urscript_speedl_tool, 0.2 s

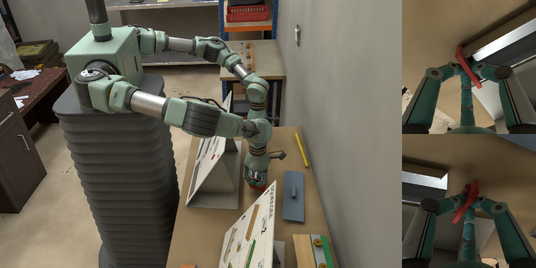R 148 857 912, 2 100 3, -44 4 -90, 2, tips 0 -14 145, 4 5 145, -7 5 143. L 189 869 1203, 0 99 -10, -10 -10 -99, 4, tips 0 10 146, 5 -9 144, -5 -9 143. Base. Camera 909, -4 56 82, 100 7 0

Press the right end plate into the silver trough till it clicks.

speedl(in_tool([0.006, -0.037, 0.002, 0.04, -0.01, -0.63]), a=5) # right
rq_move(220) # right
set_thumb([0.000, 0.000, 0.000]) # right
set_index([0.000, 0.000, 0.000]) # right
set_middle([0.000, 0.000, 0.000]) # right
speedl(in_tool([0.000, 0.000, 0.000, 0.00, 0.00, 0.00]), a=5) # left
rq_move(221) # left
set_thumb([0.000, 0.000, 0.000]) # left
set_index([0.000, 0.000, 0.000]) # left
set_middle([0.000, 0.000, 0.000]) # left
set_base([0.000, 0.000, 0.00])
